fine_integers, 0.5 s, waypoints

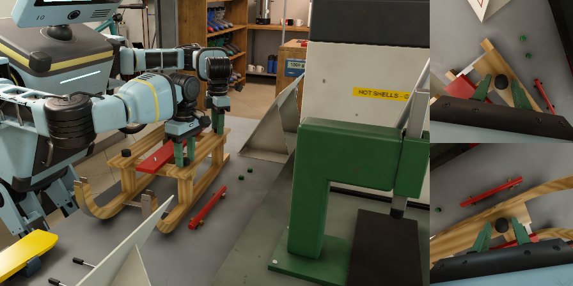R 503 -13 981, 1 0 -100, -16 -99 0, 43. L 484 265 980, 0 0 -100, 69 -72 0, 43. Base. Camera 972 -900 1436, -36 85 -38, 92 40 1
50315,-1314,98097,-31271,2544,-94,4293,48447,26464,97982,-29125,-11650,7,4343,0,0,0

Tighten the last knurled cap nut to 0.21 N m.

50313,-1366,98082,-28019,-14270,-59,4292,48449,26430,98080,-18655,-25251,8,4343,-10,-1,0
